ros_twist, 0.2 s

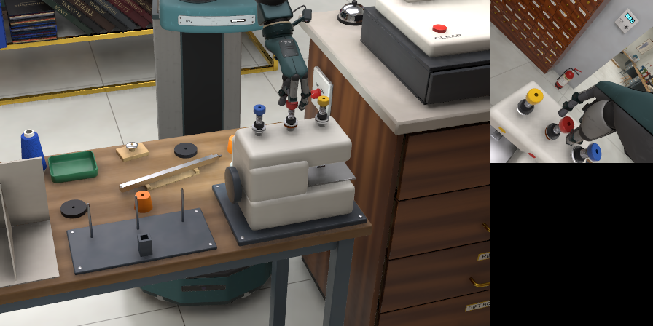R 692 181 268, 0 0 -100, 97 26 -1, 4, tips -2 34 125, 32 61 126, 7 44 71. Camera 2134 -46 1090, -83 7 -56, 8 100 2

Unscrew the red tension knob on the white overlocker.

twist: {linear: {x: 0.000, y: 0.001, z: 0.000}, angular: {x: 0.00, y: 0.00, z: 0.00}}
gripper: {position: 0.014}
thumb: {thumb_x: 0.051, thumb_y: -0.028, thumb_z: -0.001}
index: {index_x: -0.049, index_y: 0.029, index_z: 0.000}
middle: {middle_x: 0.000, middle_y: 0.000, middle_z: 0.000}
